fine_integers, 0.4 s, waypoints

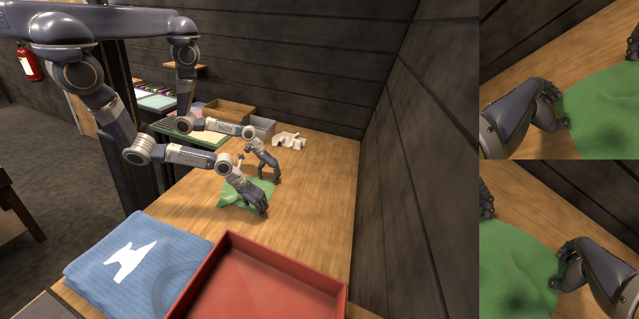R 492 78 818, 2 14 -99, 100 9 4, 46, tips 15 16 124, 21 77 125, 4 77 125, -13 76 122, -28 78 109. L 473 273 817, 6 -13 -99, -99 -14 -4, 45, tips 15 -17 124, 21 -77 125, 4 -77 125, -13 -76 122, -28 -78 109. Base. Camera 701 -535 1469, -36 75 -55, 89 46 5
49191,7783,81756,-20596,-22592,-1890,4569,1476,1637,12432,2101,7701,12531,420,7712,12517,-1270,7597,12168,-2795,7763,10893,47263,27251,81746,23220,-20156,2015,4527,1531,-1709,12421,2082,-7745,12538,380,-7727,12537,-1259,-7630,12172,-2769,-7824,10898,0,0,0

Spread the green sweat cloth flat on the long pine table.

48650,7758,81463,-20607,-22589,-1934,1116,1675,4073,11963,2099,6277,12323,425,6875,12361,-1268,6845,12165,-2799,7013,10893,46671,27152,81497,23220,-20178,2080,1147,1672,-4102,11992,2080,-6371,12393,385,-6880,12386,-1258,-6895,12169,-2772,-7101,10898,-12,-16,0
